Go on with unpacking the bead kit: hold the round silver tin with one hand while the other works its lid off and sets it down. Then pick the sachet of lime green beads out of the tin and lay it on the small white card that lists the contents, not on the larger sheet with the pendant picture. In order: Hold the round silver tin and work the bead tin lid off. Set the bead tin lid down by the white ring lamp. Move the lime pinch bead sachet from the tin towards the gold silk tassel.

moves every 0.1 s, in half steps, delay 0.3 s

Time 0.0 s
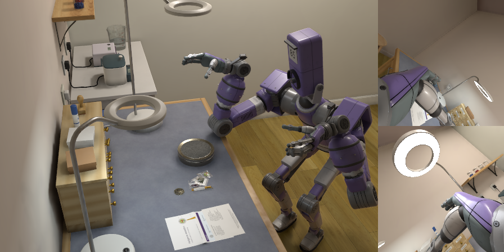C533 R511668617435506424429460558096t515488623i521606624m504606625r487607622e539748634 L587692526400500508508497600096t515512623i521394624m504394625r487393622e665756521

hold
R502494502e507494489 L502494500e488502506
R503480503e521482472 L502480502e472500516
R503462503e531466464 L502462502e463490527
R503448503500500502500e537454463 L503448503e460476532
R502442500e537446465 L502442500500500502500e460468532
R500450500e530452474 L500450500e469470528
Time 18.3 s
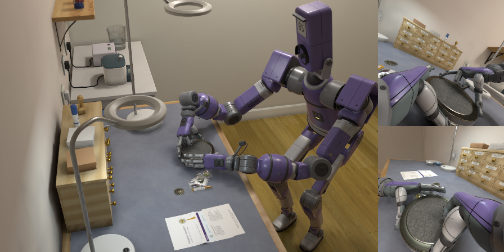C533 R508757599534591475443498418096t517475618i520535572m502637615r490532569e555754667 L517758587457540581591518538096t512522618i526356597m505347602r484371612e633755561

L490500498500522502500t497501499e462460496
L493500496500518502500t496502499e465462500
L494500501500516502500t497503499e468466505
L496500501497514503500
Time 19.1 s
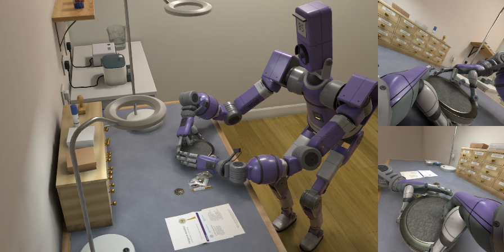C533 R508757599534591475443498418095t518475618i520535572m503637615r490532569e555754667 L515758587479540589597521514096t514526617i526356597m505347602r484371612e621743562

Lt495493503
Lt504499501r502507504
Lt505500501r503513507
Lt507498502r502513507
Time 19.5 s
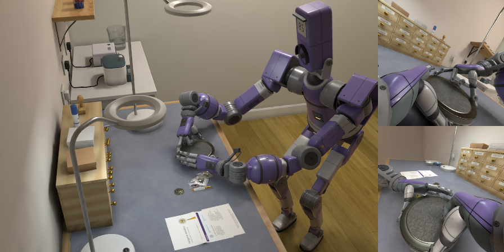C533 R508757599534591475443498418095t518475618i520535572m502637615r490532569e555754667 L515758586479540589597520514096t512524617i526356597m505347602r484371612e620742562

Lt510486506r502513507
L501500504t509475508r502514506
Lt504473508
Lt501473508r502514506
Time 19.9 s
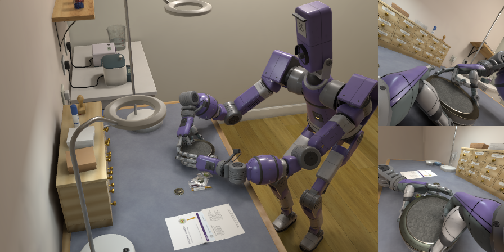C533 R508757599534591475443498418096t517475618i520535572m503637615r490532569e555754667 L515758586478540589597521514096t518524619i526356597m505347602r486376615e620742562

Lt499477507r502516507
Lr503517508
hold
hold
R507504495 L494496507
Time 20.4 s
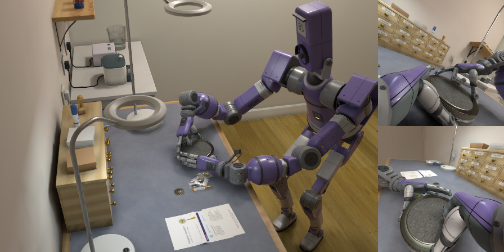C533 R507757600534591475443499418096t515475618i520535572m502637615r490532569e555753667 L515759586479540589597522513096t522518621i526356597m505347602r485375614e620742562

R510504492 L492496508e493490496
L492498508e493488496
R508502494498498502500e508508492 Le494490499
R507500495495498503500e508510494
R508498494 L496500509
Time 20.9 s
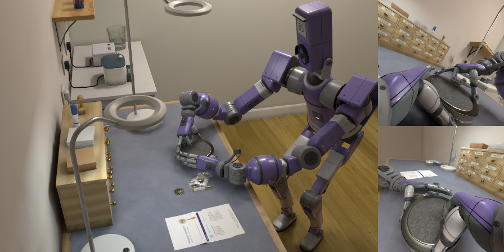C533 R508757600534591475443498418096t513475617i520535572m500637615r490532569e555754667 L515759586479540589597522513096t520518621i526356597m505347602r485375614e620742561

R506496493495498503500 Le497494497
R506494493495498505500
R506494493493498505500
R505494495493498505500 L496502509
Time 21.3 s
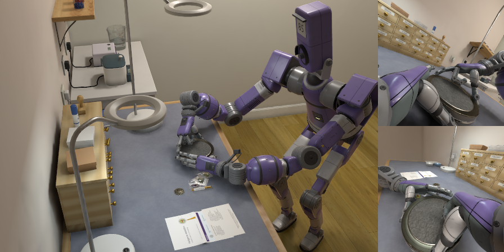C533 R508756600533591474443497418096t513475617i520535572m498637615r490532569e556755666 L515759586479540589597522513096t521519620i526356597m505347602r487375615e620741561

R505494495495500505500
R505494495495500505500
R506492493
R506494493495498503500
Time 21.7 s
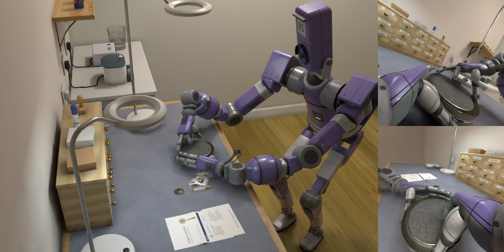C533 R508755599531591471443493418096t513475617i520535572m498637615r490532569e556755667 L515759586479540589597522513096t521519621i526356597m505347602r487376615e620740560

hold
hold
Lt501500500r499493495
Lt500499500r498488491
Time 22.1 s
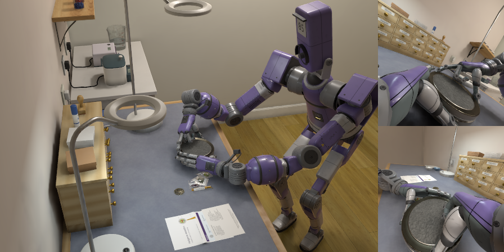C533 R508754599529590469443490418096t513475617i520535572m498637615r490532569e557756667 L515759586479540589597522513096t522519621i526356597m505347602r487375615e620740560

Lt500499500r498488491
hold
Lr500501501
Lr501504504
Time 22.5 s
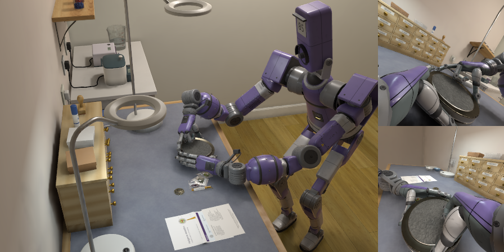C533 R508754599529590469443490418096t513475617i520535572m500637615r490532569e557756667 L515759586479540589597522513096t521523618i526356597m505347602r486367608e620740560

Lr501504504
hold
hold
R500492498505500497500 L498498498r500501500
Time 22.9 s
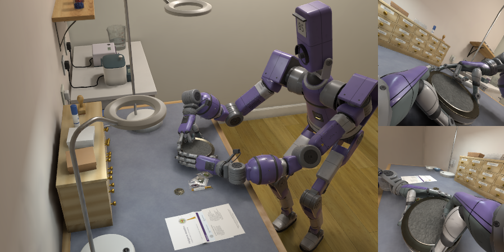C533 R508754599529590469444490418096t513475617i520535572m501637615r490532569e557756667 L515759586479540589597521513096t521524618i526356597m505347602r485365607e620740560

R498486500508500494500 L498498491e498492491
R496482501510500494500 L499496485e499490487
R495480505508500494500 L502496482e499490487
R493472513505500495500 L502494480e498488491
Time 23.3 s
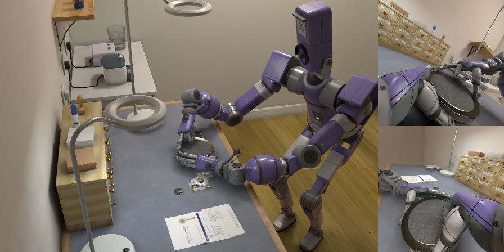C533 R508753599530591471443492418096t515475618i520535572m501637615r490532569e556755667 L515759586479540589597521513096t521523618i526356597m505347602r486368610e620740560

R490468524 L502496480r499499500e498488491
R488474542500506500500 L502498484e498490491
R487482559500514500500e496494556 L503498488r499500500e500494492
R487490569500524500500e505502571 L501498494e499496496
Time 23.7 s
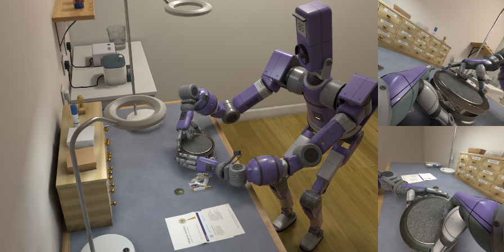C533 R507748601534591475443499418096t517475618i520535572m503636615r490532569e553751666 L515758582479540589597521513096t521519620i526356597m505347602r486368609e619737558

R488496573500532500500 Le498498500
R488500571500536500500
R488502571500536500500
R486504573500538500500 L500500500
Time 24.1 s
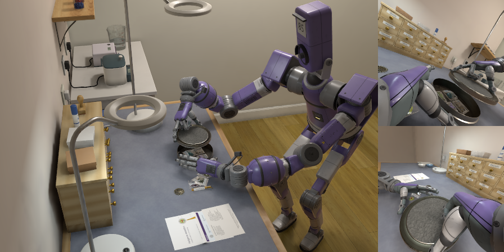C533 R504745614530591471433498426096t517475618i520535572m503636615r490532569e552749675 L515757580479540589597521513096t521519620i526356597m505347602r485368609e619736557

R486506573500538500500
R486508573502538500500
R489512569502536498500
R489520565500536498500
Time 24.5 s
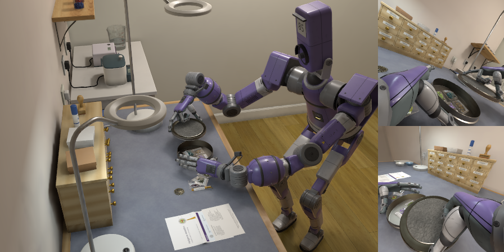C533 R501745629521590463415498447096t517475618i520535572m503636615r490532569e557753685 L515757580479540589597521513096t521519620i526356597m505347602r485368609e619736557

R489530557500534500500e536528512
R493544539502526500500
R495552523502516500500
R498548510500508500500
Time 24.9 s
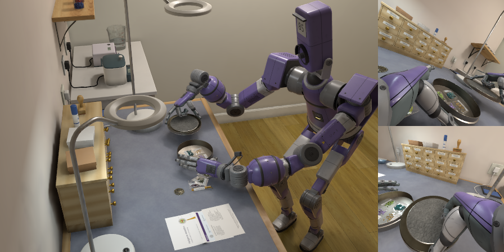C533 R498749643511590459404499471096t517475618i520535572m503636615r490532569e564757693 L515757580479540589597521513096t521519620i526356597m505347602r485368609e619736557

R500540502
R500528498
R500518498
R500508500
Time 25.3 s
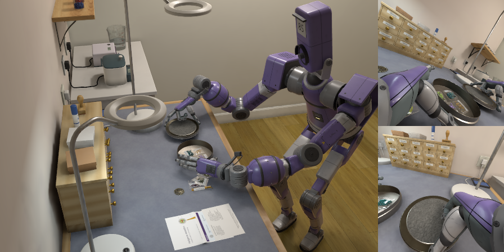C533 R497758647506591458402499482096t517475618i520535572m503636615r490532569e571763693 L515757580479540589597521514096t521519620i526356597m505347602r485368609e619736556

hold
hold
Rt500498499m500508494
Rt501494496m500512490
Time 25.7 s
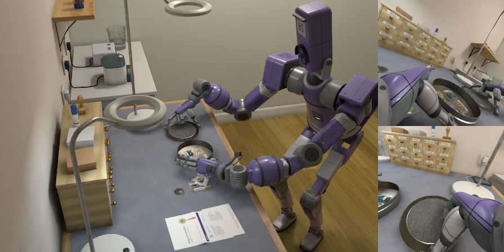C533 R497762647506591458402498482096t517475618i520535572m503636615r490532569e574764693 L515757580479540589597521514096t521519620i526356597m505347602r485368609e619736556

Rt501494496m501512490
Rt501495497m501510491
Rt500498499m501504497
Rt499500500m500502499
hold
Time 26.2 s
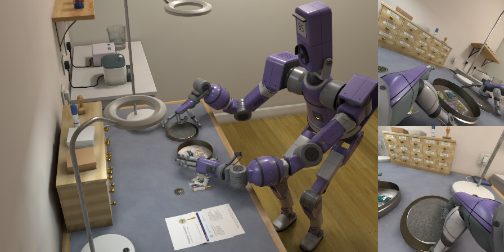C533 R497762647506591458402499482096t518470614i520535572m504649605r490532569e574764693 L515757580479540589597521514096t521519620i526356597m505347602r485368609e620736556

hold
hold
R500484500 L502480490498502500500
R500468500 L502458484494502501500
R500462500 L501448486484502500500
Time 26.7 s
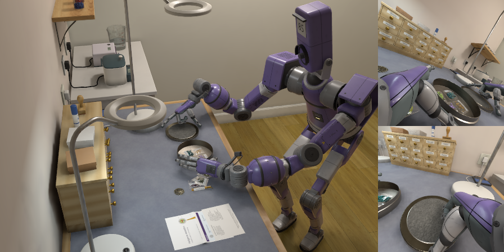C533 R497762647506591458402499482096t517469614i520535572m504653603r490532569e574764693 L515757580479540589597521514096t521519620i526356597m505347602r485368609e620736556

R500464500 L501450496476504499500
R500464500 L500454502473504500500
R500466500 L499460504475504501500
R500470500 L499468504482502500500
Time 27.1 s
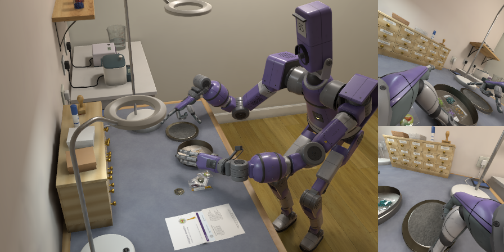C533 R497757647506591458402498482096t517469614i520535572m504652603r490532569e571762693 L516751578480545587597522511096t521519620i526356597m505347602r485368609e620733553

R500472500 L499472504485502501500
R500484500 L500486502490500500500
L500496500496500499500
R500500500
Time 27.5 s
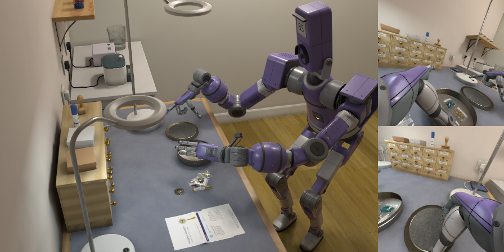C533 R497749647506591458402498482096t517469614i520535572m504652603r490532569e567759694 L515742578482560578597523504096t521519620i526356597m505347602r485368609e621726548

hold
Ri500500501
Rt517512506i500503516r501500501
Rt548543504i502529542r500501516
Rt561578487i505583538m500500499r497534548
